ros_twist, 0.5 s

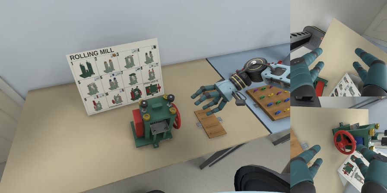R 386 -339 1000, 0 75 -67, 23 65 73, 79, tips 18 -48 131, 19 48 131, -19 48 131, -19 -48 131. L 332 397 1124, 0 0 -100, 87 50 0, 72, tips 19 44 131, 19 -44 131, -19 -44 131, -19 43 131. Base. Camera 125 -21 1481, 60 -17 -78, -28 -96 0

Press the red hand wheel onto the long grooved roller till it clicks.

right_twist: {linear: {x: -0.028, y: -0.032, z: 0.072}, angular: {x: -0.30, y: -0.20, z: 0.71}}
right_gripper: {position: 0.079}
right_thumb: {thumb_x: 0.000, thumb_y: 0.000, thumb_z: 0.000}
right_index: {index_x: 0.000, index_y: 0.000, index_z: 0.000}
right_middle: {middle_x: 0.000, middle_y: 0.000, middle_z: 0.000}
right_ring: {ring_x: 0.000, ring_y: 0.000, ring_z: 0.000}
left_twist: {linear: {x: 0.000, y: 0.001, z: 0.000}, angular: {x: 0.00, y: 0.00, z: 0.00}}
left_gripper: {position: 0.072}
left_thumb: {thumb_x: 0.000, thumb_y: 0.000, thumb_z: 0.000}
left_index: {index_x: 0.000, index_y: 0.000, index_z: 0.000}
left_middle: {middle_x: 0.000, middle_y: 0.000, middle_z: 0.000}
left_ring: {ring_x: 0.000, ring_y: 0.000, ring_z: 0.000}
cmd_vel: {linear: {x: 0.000, y: 0.000}, angular: {z: 0.000}}
